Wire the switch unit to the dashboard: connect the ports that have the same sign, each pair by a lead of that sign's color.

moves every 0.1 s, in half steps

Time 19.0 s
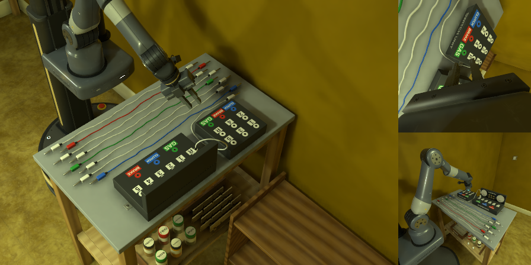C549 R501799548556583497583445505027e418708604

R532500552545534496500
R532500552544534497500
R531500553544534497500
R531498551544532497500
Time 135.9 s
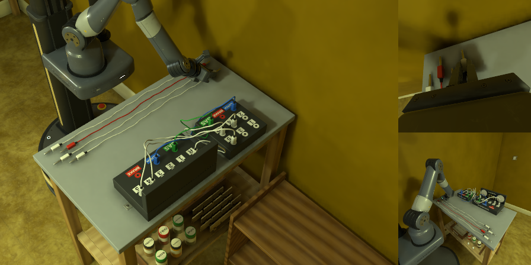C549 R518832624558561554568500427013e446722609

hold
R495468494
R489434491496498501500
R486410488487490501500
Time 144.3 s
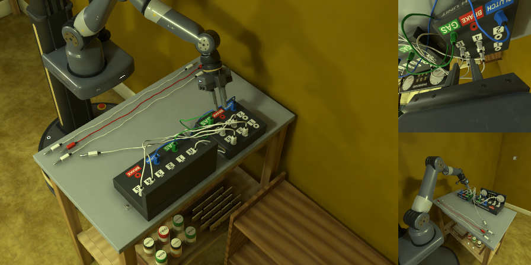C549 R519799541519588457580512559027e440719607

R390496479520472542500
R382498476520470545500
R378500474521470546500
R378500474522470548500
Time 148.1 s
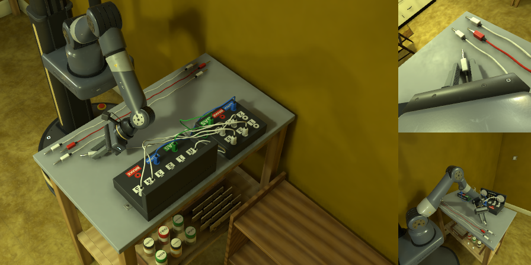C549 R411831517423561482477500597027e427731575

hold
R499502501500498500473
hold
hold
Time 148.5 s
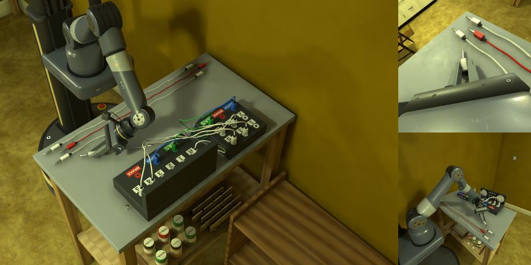C549 R411831517423561481476500597014e427731575

hold
hold
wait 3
R503466503500502497500
R508430503499504493500
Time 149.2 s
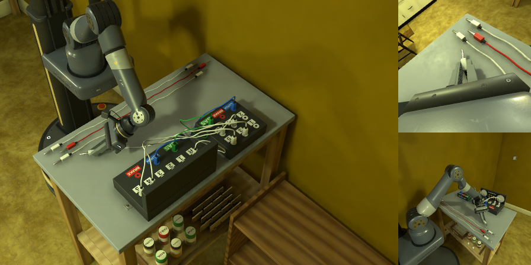C549 R411827517424562482477500597013e426730576

R514398503495508477500
R515386505494514462500
R520386504493518454500
R524400499493518454500
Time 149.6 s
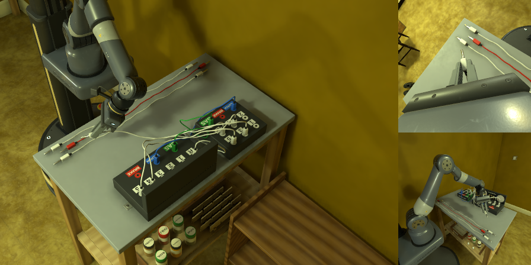C549 R416804518442580486489509599013e415715588

R533412491492518453500
R537422487493518454500
R546432479495518456500
R555442474493516457500
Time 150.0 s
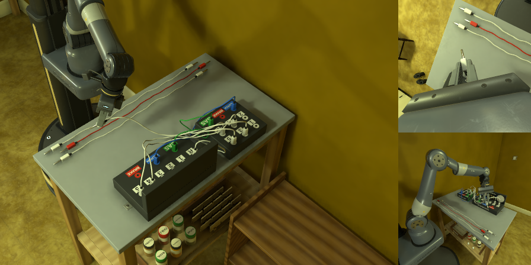C549 R425788514470594487507515599013e408709595

R562454467493516457500
R569462463493518454500
R577474456493518452500
R581482452492518450500
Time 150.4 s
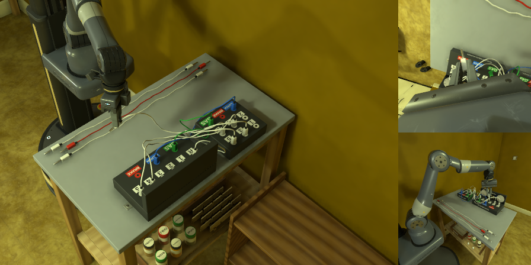C549 R441781505501599484525515596013e407710593

R588488448491520449500
R591490445491520446500
R593492444491520446500
R587494447491520449500
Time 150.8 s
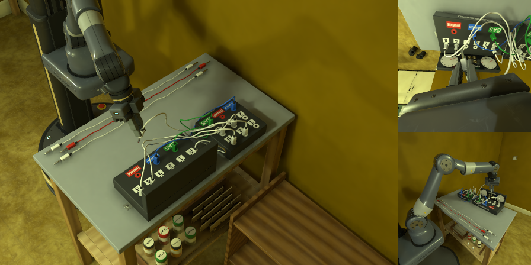C549 R460779493535590475544508590013e408714587

R580502453492518456500
R568516459494514467500
R549540471497508479500
R530562483498504489500
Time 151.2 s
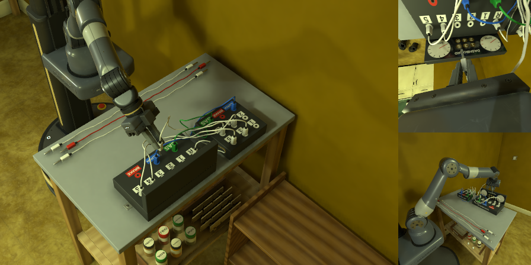C549 R474784485551580469552500585013e411719581

R514584492497502494500
R503590500
R499584501
R499562501
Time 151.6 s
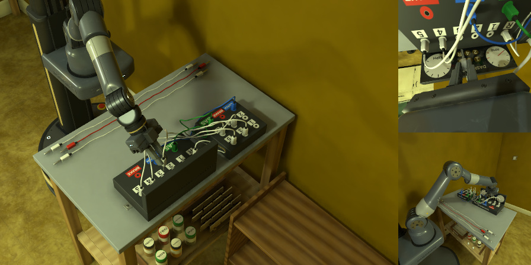C549 R475802484552579468552500585013e413723576

R497544503
R497528503
R499514501
hold
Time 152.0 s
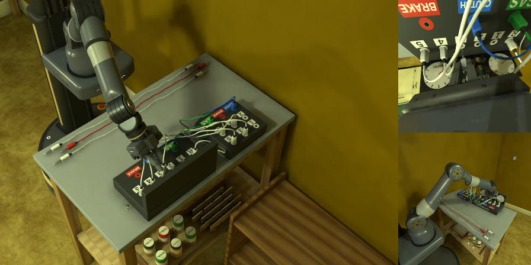C549 R475808485552579468552500585013e414725574

hold
hold
hold
R499502501
R497506503
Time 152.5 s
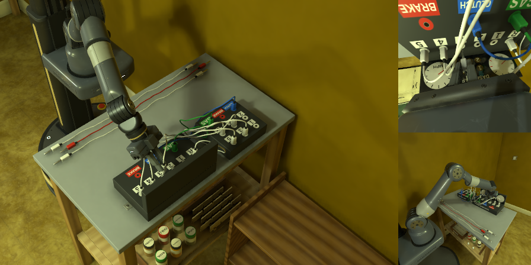C549 R475809485552579468552500585013e414726574

R497510503
R499510501
R499514501
R499514501
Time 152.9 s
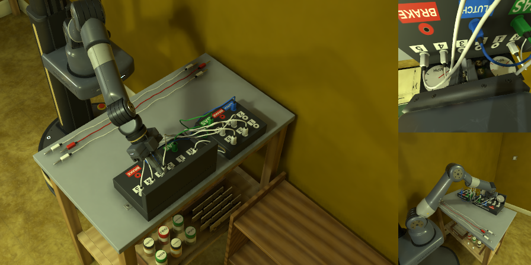C549 R475811485552579468552500585013e415726574

R499508501
hold
hold
R499508501
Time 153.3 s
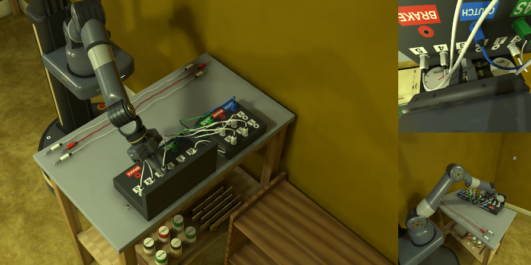C549 R475812485552579468552500585013e415727573

R499518501
R499522501
R500526500
R500528500
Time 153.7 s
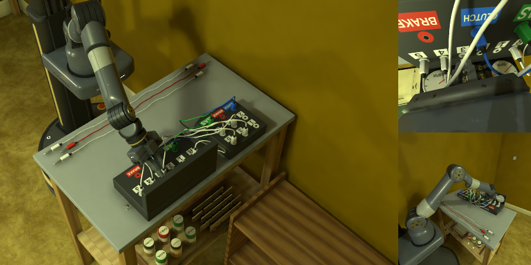C549 R475815485553578467552500585013e415728572

R500536500
R500542500
R500538500
R500532500
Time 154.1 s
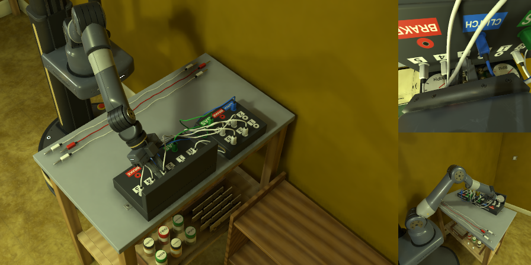C549 R475818485553578467552500585013e415729571

R500530500
R500516500
R500502500
R500496500
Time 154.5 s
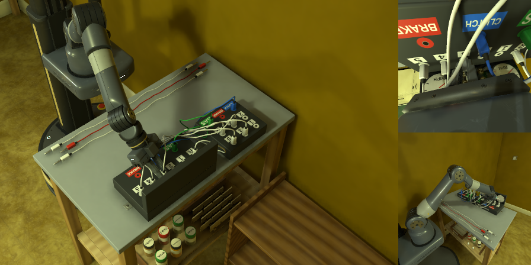C549 R475818485553578467552500585013e415729571

R499494501
R499492501
hold
hold
R499498501
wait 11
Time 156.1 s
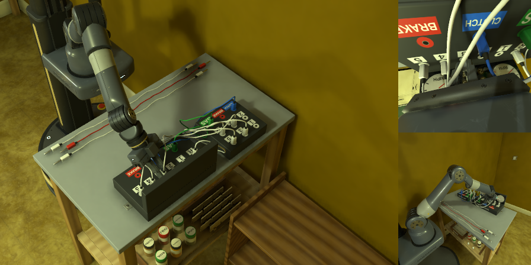C549 R475818485552579468552500585013e416729571

R499498501500500500510
hold
hold
hold
R497496503
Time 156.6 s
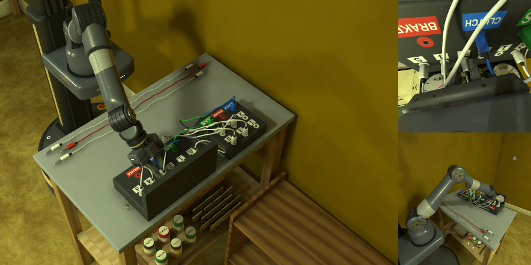C549 R475818485552579468552500585023e416729571

R485476511
R470452520500500500504
R452438528500498503500
R441440533500494511500
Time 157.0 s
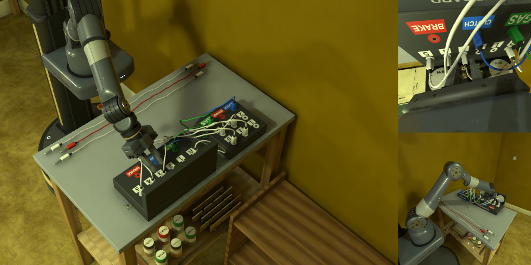C549 R469810488552579468552501585027e412722577

R434446537498486524500
R431458537497478535500
R427470535497474544500
R427480535495472548500
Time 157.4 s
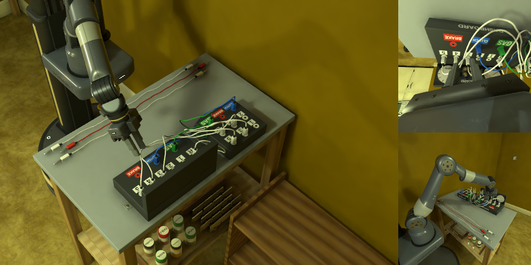C549 R454800496536589472538513592027e407714586

R427488535495470551500
R424496535495470551500
R422500534495470551500
R424502535497470549500
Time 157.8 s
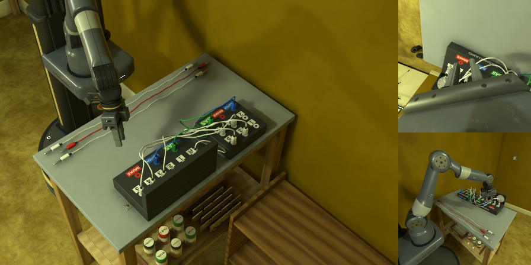C549 R438799503508596474509526596027e405710592

R425502534495472548500
R424500535495470551500
R425500534495470551500
R422502534494472549500
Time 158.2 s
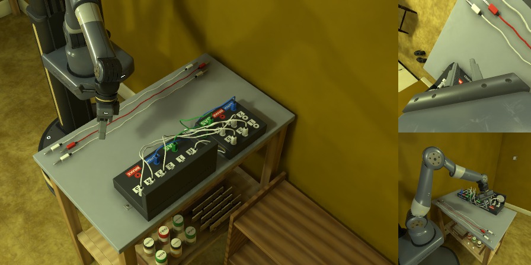C549 R421799511479593469478526594027e404707599

R425504534495472548500
R428506531497472547500
R431512529495474545500
R440520523496476539500
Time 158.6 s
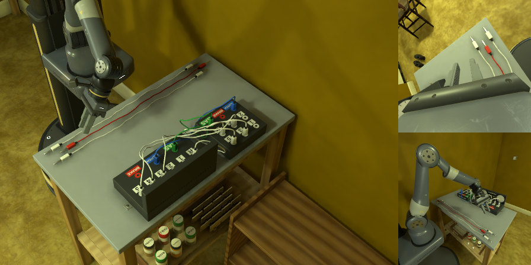C549 R406800517456580459451517585027e403704604

R446534518496478539500
R451544512497478538500
R462556506496482531500
R469564502498486524500
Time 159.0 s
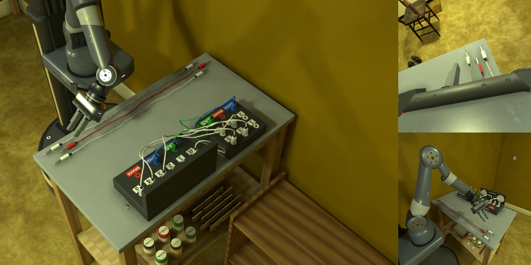C549 R396810520444565449435504576027e405707599

R480554499499492514500
R489538497
R496520498
hold
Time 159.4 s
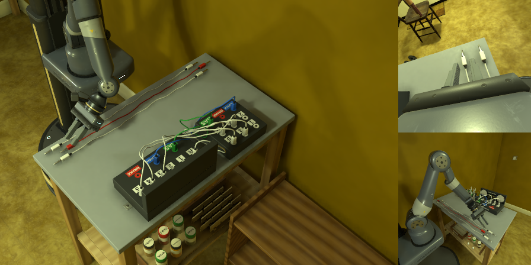C549 R393819520442562447432500574027e408711592

R499500501
hold
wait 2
R492514488500498500500
R484528477
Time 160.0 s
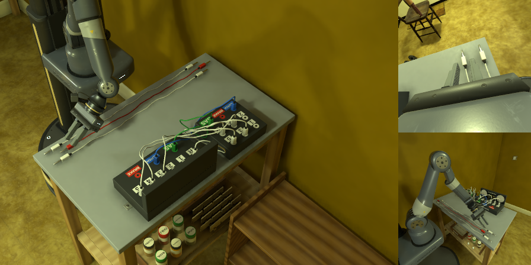C549 R392820519442562446432500573027e408712591

R481536474500498500500
R483538475
R484534482
R488528487
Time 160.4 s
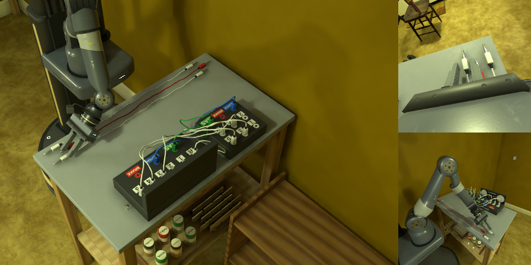C549 R388828514443562446431500572027e408717582

R490520493
R493514495
hold
hold
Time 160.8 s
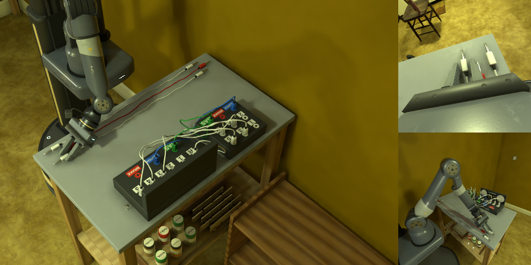C549 R387831512443562446431500572027e408719579

R500500500500498500473
hold
hold
hold
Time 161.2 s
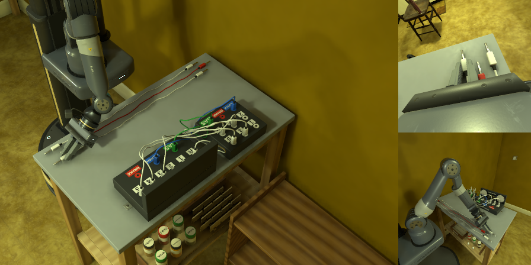C549 R387831512443561445430499572013e408719579

hold
hold
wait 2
R501468504499502499500
R505432509499502496500
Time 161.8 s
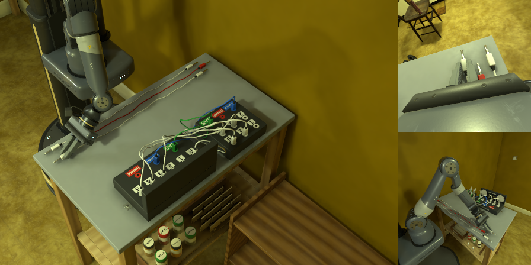C549 R388827513443562445431500572013e408718581

R509400513502508487500
R512384513504516477500
R518384511504522466500
R525392509504524461500
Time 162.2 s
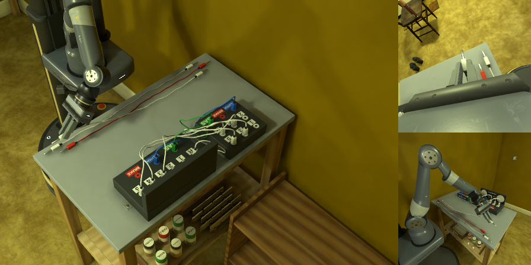C549 R391803515450573454442511580013e401705600

R538408506504524461500
R548422502504522461500
R557436499504522463500
R565444497504522463500
